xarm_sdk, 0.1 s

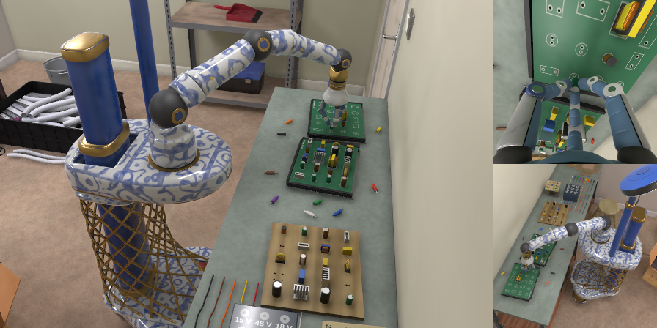R 526 416 62, 0 -1 -100, 97 -23 1, 10, tips 0 -13 146, 12 7 146, -10 6 147. Base. Camera 516 -1027 940, -17 78 -61, 98 22 0
arm.set_servo_cartesian([525.7, 415.9, 61.9, 179.7, 0.3, 76.7])
arm.set_gripper_position(61)
arm.move_thumb(0.0, -13.0, 146.2)
arm.move_index(12.5, 6.9, 145.9)
arm.move_middle(-10.4, 6.1, 146.6)
base.move(0.0, 0.0, 0.0)

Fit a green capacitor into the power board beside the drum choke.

arm.set_servo_cartesian([524.2, 414.6, 57.5, 179.3, 0.2, 77.1])
arm.set_gripper_position(0)
arm.move_thumb(0.0, -5.5, 142.6)
arm.move_index(3.2, 2.0, 140.6)
arm.move_middle(-0.5, 0.1, 140.9)
base.move(0.1, 0.0, 0.0)
